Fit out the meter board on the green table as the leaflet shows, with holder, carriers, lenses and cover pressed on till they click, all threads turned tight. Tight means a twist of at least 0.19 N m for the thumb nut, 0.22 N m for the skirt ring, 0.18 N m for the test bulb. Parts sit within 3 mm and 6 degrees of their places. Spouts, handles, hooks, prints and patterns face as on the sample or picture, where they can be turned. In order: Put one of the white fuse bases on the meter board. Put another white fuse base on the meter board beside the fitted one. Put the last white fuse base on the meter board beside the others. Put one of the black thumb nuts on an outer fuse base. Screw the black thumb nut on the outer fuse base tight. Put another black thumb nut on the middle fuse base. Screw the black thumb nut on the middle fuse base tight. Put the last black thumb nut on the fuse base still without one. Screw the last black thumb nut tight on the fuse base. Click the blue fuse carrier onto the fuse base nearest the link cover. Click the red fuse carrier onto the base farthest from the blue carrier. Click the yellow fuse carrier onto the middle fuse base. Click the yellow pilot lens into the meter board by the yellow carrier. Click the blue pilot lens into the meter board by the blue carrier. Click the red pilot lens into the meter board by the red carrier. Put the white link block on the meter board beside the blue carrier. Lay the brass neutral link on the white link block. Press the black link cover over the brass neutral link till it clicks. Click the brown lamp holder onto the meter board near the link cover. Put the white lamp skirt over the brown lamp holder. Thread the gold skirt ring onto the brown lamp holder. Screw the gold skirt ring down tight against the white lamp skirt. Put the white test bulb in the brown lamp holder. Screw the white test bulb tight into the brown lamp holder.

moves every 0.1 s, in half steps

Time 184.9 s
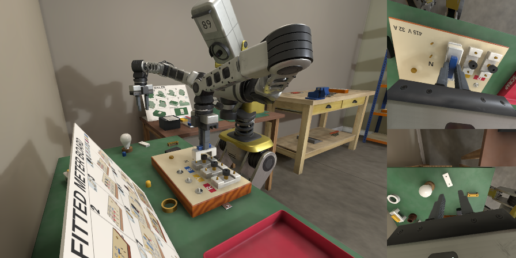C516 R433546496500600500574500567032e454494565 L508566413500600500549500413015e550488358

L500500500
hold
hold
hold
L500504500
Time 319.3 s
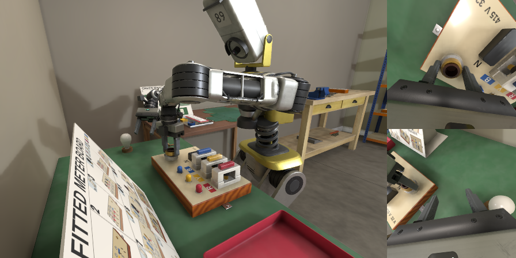C516 R441566458487569429402500519066e491511552 L476578429500600500584500446054e498505363

L498500499500386500500
L500500500500386500500e501484507
L500500500500388500500
L500500500499388502500
L502500501499388502500
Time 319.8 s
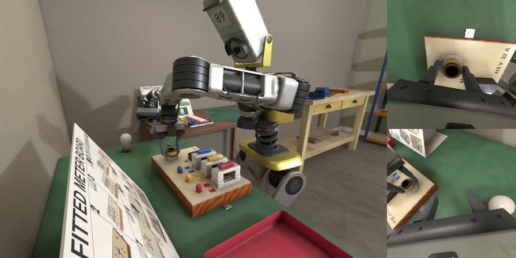C516 R441566458487569429402500519066e491511552 L475578429500600500589500545054e498502364

L502500501500388500500
L500500500500386500500
L498500499500386500500
L500500500499388502500
L500500500499388502500
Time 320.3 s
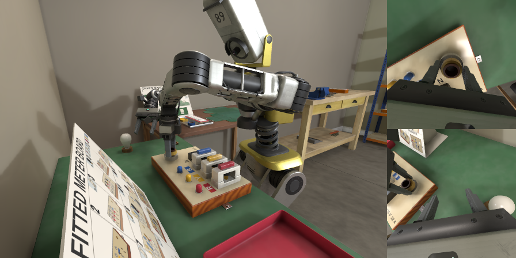C516 R441566458487569429402500519066e491511552 L476578429500600500508501600054e498499365

L500500500500388500500e501480510
L500500500500386500500
L500500500500386500500
L500500500500388500500
L500500500499388502500
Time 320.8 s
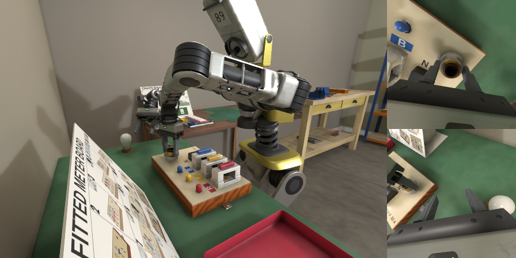C516 R441566458487569429402500519066e491511552 L475578429500600500419500558054e499495368

L500500500499388502500
L500500500500394500500
L501500498500432500500
L500500500500474500500
hold
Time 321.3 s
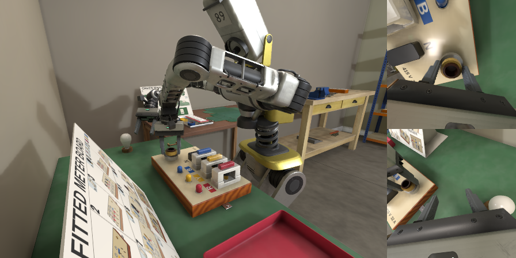C516 R441566458487569429402500519066e491511552 L475578429500600499400500501054e500491370

L500500500500500500460
L500500500500502500460
L500500500500502500460
L500500500500500500490
L500500500500506500490
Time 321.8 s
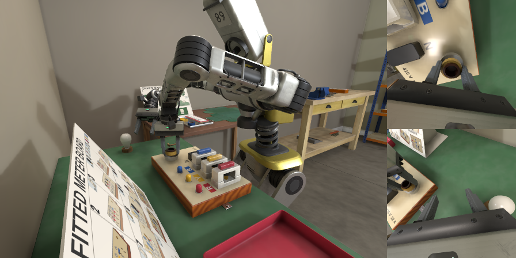C516 R441566458487569429402500519066e491511552 L476578429500600499400500501046e500491369

L500500500500544500490
L500500500500584500500
L500500500500602500500
L500500500500606500500
L500500500501608498500
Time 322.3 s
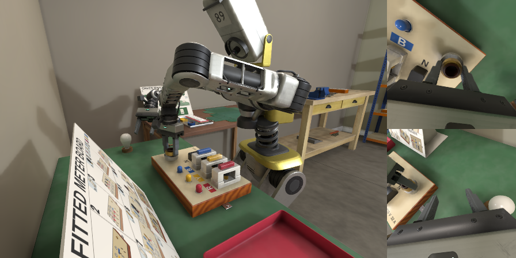C516 R441566458487569429402500519066e491511552 L475578429500600500430500572046e499495367

L500500500500608500500
L500500500500606500500
L500500500500606500500e499508497
L500500500500606500500
L500500500498606499500
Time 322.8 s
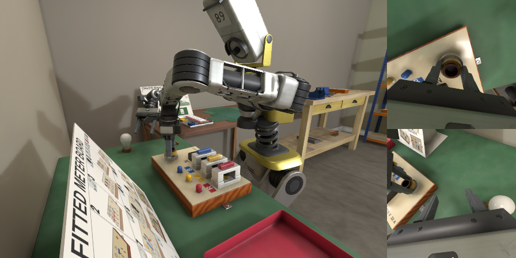C516 R441566458487569429402500519066e491511552 L475578429499600500520500598046e499498366

R500500500 L500500500500608500500
L500500500500608500500
L500500500498608499500
L500500500500606500500
L500500500500606500500
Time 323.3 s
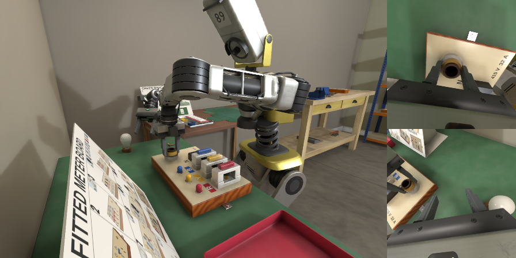C516 R441566458487569429402500519066e491511552 L476578430500600500592500539046e498502364

L500500500498608499500
L500500500500608500500e499504502
L500500500500606500500
L500500500500606500500
L500500500500608500500
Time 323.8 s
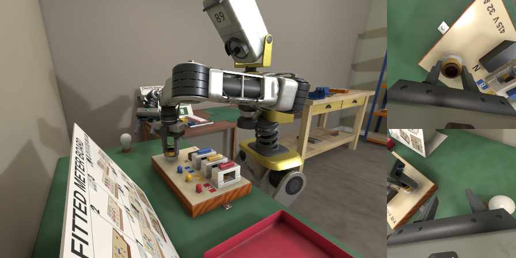C516 R441566458487569429402500519066e491511552 L476579429500600500584500445046e498505363

L498500499500608500500
L498500499500606500500
L498500499500606500500
L498500499500606500500e500502500
L498500499500608500500
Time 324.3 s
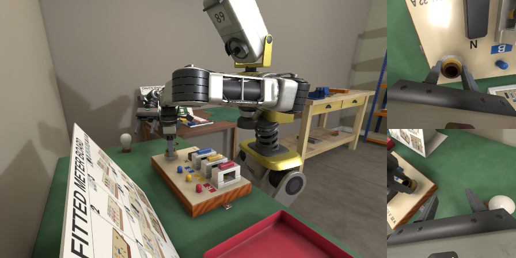C516 R441566458487569429402500519066e491511552 L476579429500600500502500400046e498507363

L498500499500608500500
L500500500500606500500
L500500500500606500500
L500500500500608500500
L500500500500600500500
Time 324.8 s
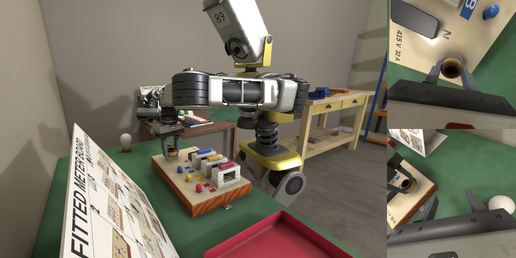C516 R441566458487569429402500519066e491511552 L476579429500600500418500442046e498509362

L499500502500564500500
hold
L500500500500504500500
hold
L500500500500500500510
L500500500500500500508
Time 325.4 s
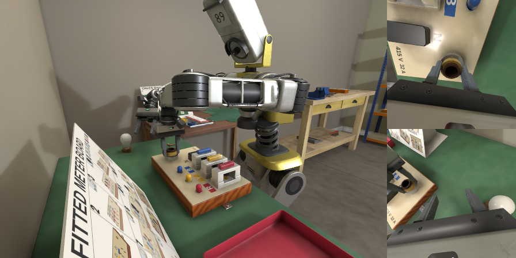C516 R441566458487569429402500519066e491511552 L476579429500600500409500459051e498510362

hold
hold
L500500500500494500500e499490506
L500500500500458500500e499488506
L499500502500418500500
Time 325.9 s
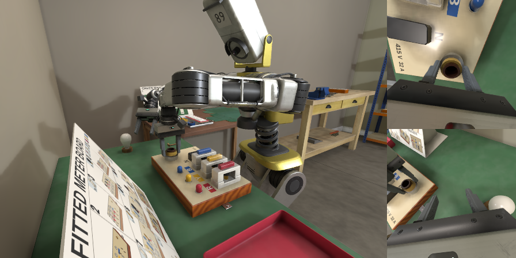C516 R441566458487569429402500519066e491511552 L476579429500600500415500448054e498508363

L500500500500396500500
L500500500500392500500
L500500500500394500500
L500500500500394500500
L500500500499394502500
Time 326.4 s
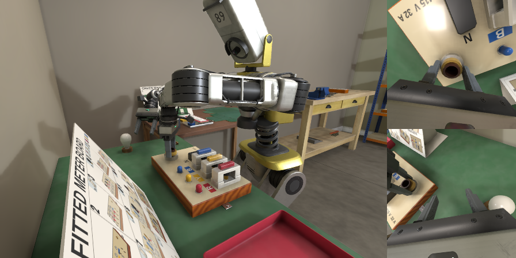C516 R441566458487569429402500519066e491511552 L476579429501600500493500400054e498507363

L500500500499392502500
L500500500500392500500
L500500500500394500500e501488503
L500500500500394500500
L500500500500394500500
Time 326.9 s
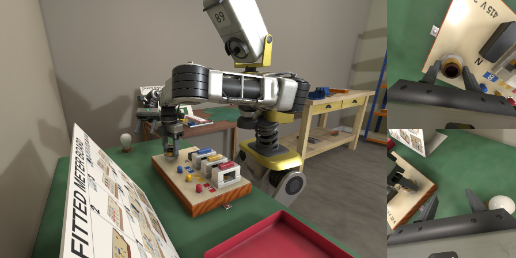C516 R441566458487569429402500519066e491511552 L476579429500600500579500438054e498505363

L500500500500392500500
L500500500500392500500
L500500500499394502500
L500500500499394502500e501482507
L500500500500394500500
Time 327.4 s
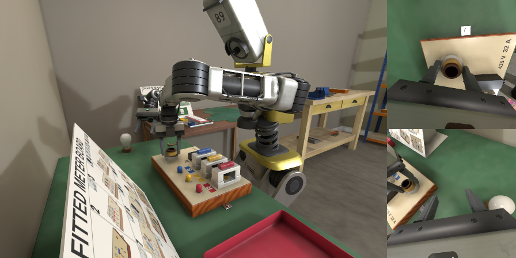C516 R441566458487569429402500519066e491511552 L475579429500600500595500531054e498503364

L500498500500394500500
L501500498500392500500
L500500500499392502500
L500500500499394502500
L500500500500394500500
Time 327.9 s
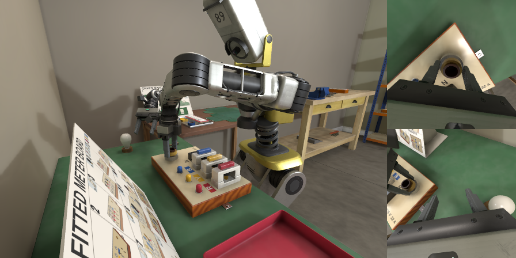C516 R441566458487569429402500519066e491511552 L475579429500600500528501596054e498500365

L500500500500394500500
L500500500500392500500
L500500500499392502500e502480508
L500500500499394502500
L500500500500394500500
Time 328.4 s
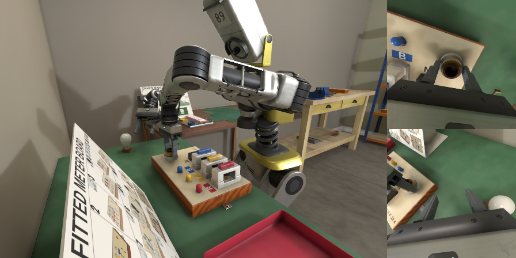C516 R441566458487569429402500519066e491511552 L476579429500600499436500577054e499496367

L500500500500394500500
L500500500500394500500
L500500500500400500500
L500500500500436500500
L500500500500476500500
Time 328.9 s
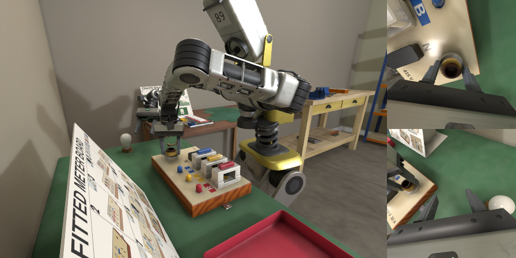C516 R441566458487569429402500519066e491511552 L475579429500600500400500503054e499493369

L500500500500496500500
L500500500500500500460
L500500500500500500460
L500500500500500500460
L500500500500500500490
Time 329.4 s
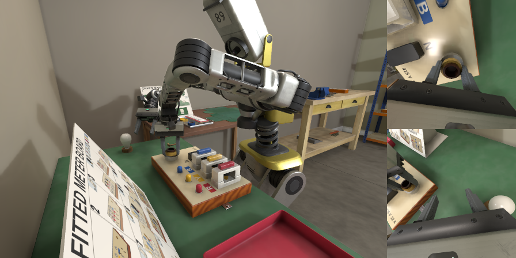C516 R441566458487569429402500519066e491511552 L476579429500600500400500501046e499493369

L500500500500508500490
L500500500500544500490
L500500500500582500500e499506497
L500500500500602500500
L500500500500606500500
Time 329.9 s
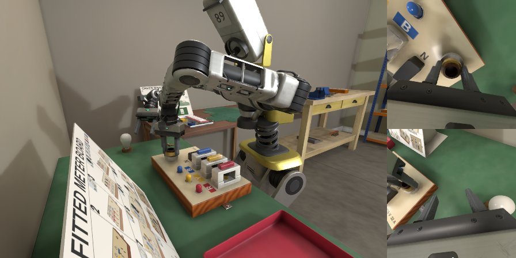C516 R441566458487569429402500519066e491511552 L476579429500600499412500548046e499494368

L500500500500608500500
L500500500500608500500
L500500500500608500500
L500500500500606500500
L500500500500606500500
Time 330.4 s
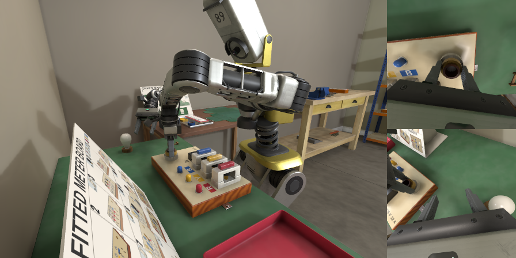C516 R441566458487569429402500519066e491511552 L475579429500600500491500600046e498499366

L500500500500606500500
L500500500500608500500
L500500500500608500500
L500500500500608500500e500506496
L500500500500606500500
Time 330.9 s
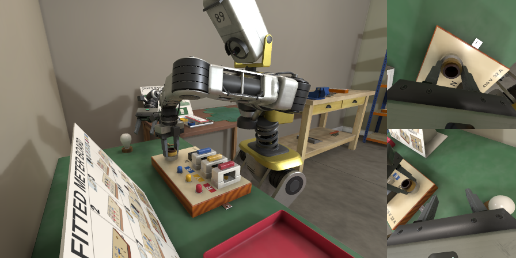C516 R441566458487569429402500519066e491511552 L476579429499600500578500563046e498502364

L500500500498606499500
L500500500498606499500
L500500500500608500500
L500500500500608500500
L500500500500608500500
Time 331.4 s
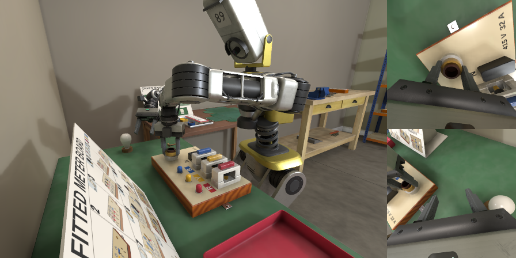C516 R441566458487569429402500519066e491511552 L476579429500600500596500472046e498505363

L500500500500608500500e500502500
L500500500500608500500
L500500500500606500500
L500500500501606498500
L500500500501608498500
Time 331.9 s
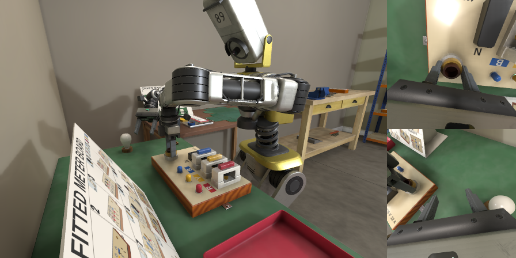C516 R441566458487569429402500519066e491511552 L476579429500600500531500405046e498507363

L500500500500608500500
L500500500500608500500
L500500500498608499500e499500502
L500500500498608499500
L500500500498606499500
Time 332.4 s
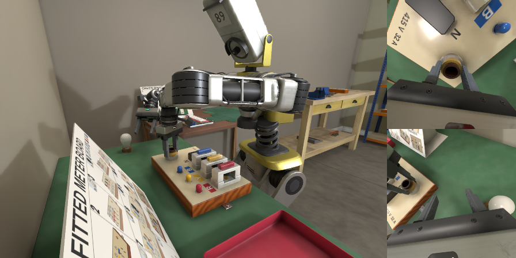C516 R441566458487569429402500519066e491511552 L476579429500600500438500421046e498508363

L500500500498600499500
L500500500498564499500
L500500500498526499500
hold
hold
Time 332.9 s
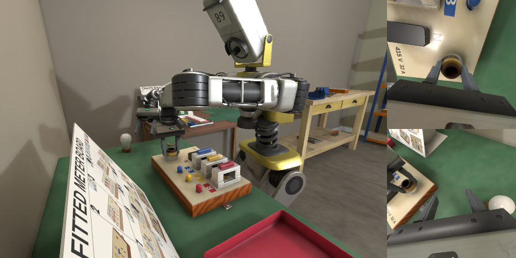C516 R441566458487569429402500519066e491511552 L476579429500600500409500459046e498509362

L500500500500500500510
L500500500500500500508
L500500500498492499500
L500500500498458499500
L500500500500420500500
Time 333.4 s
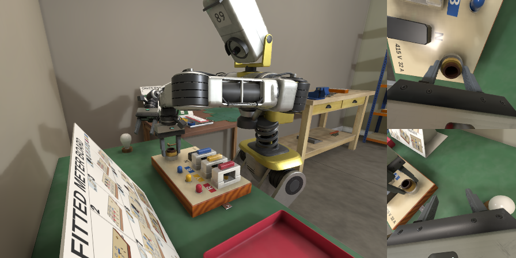C516 R441566458487569429402500519066e491511552 L476579429500600499414500448054e498509363

L500500500500400500500e500488504
L500500500500396500500
L500500500500396500500
L500500500500396500500
L500500500500396500500
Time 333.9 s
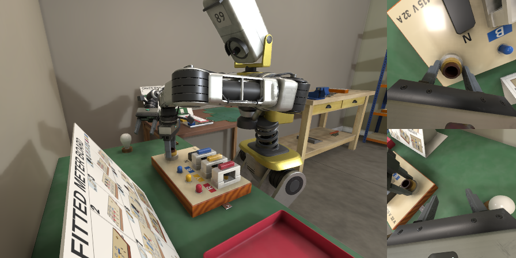C516 R441566458487569429402500519066e491511552 L476579429501600500491500400054e498507363

L500500500499396502500
L500500500499398502500
L500500500500398500500
L500502500500396500500
L500500500500402500500
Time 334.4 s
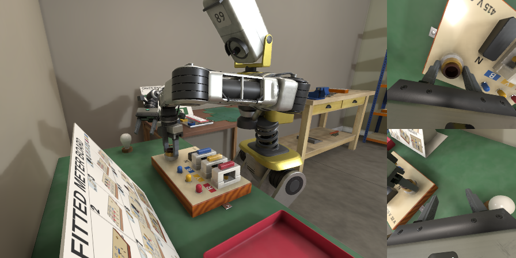C516 R441566458487569429402500519066e491511552 L475579429500600500575500434054e498506363

L500500500500438500500
hold
hold
L500500500500500500460
L500500500500500500460
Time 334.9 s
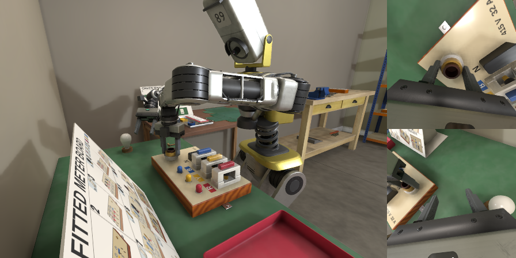C516 R441566458487569429402500519066e491511552 L475579429500600500590500457049e498506363

L500500500500500500460
L500500500500500500490
L500500500500508500490e500492504
L500500500500542500490
L500500500500580500500
